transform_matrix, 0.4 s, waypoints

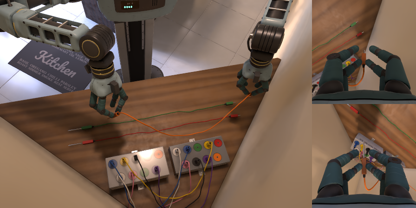R 529 -170 265, 40 -3 -92, -48 84 -24, 21, tips 19 -19 131, 19 19 131, -19 11 129, -19 -11 129. L 528 309 234, 18 17 -97, 48 84 23, 22, tips 19 19 131, 19 -19 131, -19 -12 130, -19 11 129. Base. Camera 819 -126 906, -40 13 -91, 22 98 5
right matrix: -0.779 -0.482 0.401 0.529 -0.537 0.843 -0.030 -0.170 -0.323 -0.239 -0.916 0.265; gripper: 0.021; thumb: 0.019 -0.019 0.131; index: 0.019 0.019 0.131; middle: -0.019 0.011 0.129; ring: -0.019 -0.011 0.129
left matrix: -0.858 0.483 0.176 0.528 0.509 0.844 0.167 0.309 -0.068 0.233 -0.970 0.234; gripper: 0.022; thumb: 0.019 0.019 0.131; index: 0.019 -0.019 0.131; middle: -0.019 -0.012 0.130; ring: -0.019 0.011 0.129
base: 0.000 0.000 0.000

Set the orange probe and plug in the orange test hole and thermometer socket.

right matrix: -0.778 -0.478 0.408 0.530 -0.533 0.845 -0.026 -0.169 -0.332 -0.237 -0.913 0.265; gripper: 0.022; middle: -0.019 -0.009 0.118; ring: -0.019 0.009 0.118
left matrix: -0.859 0.479 0.180 0.529 0.506 0.846 0.167 0.308 -0.072 0.234 -0.969 0.234; gripper: 0.021; index: 0.019 -0.018 0.131; middle: -0.019 0.009 0.119; ring: -0.019 -0.009 0.118
base: 0.001 0.000 -0.001
